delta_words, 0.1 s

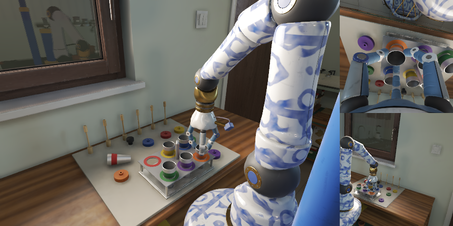R 112 421 620, 0 100 0, -93 0 -37, 37, tips 0 -27 146, 23 13 146, -23 13 146. Base. Camera 522, 0 42 91, 100 0 0

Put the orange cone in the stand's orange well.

R down 1 tipaway 0 open 1t500499500i501501500m499501500
